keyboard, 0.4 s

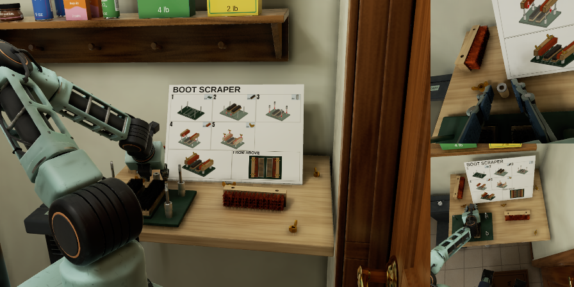R -203 557 1242, 3 70 71, 100 0 -4, 42. Base. Camera 1414, -2 35 94, 100 5 0

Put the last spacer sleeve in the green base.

> f5 w2
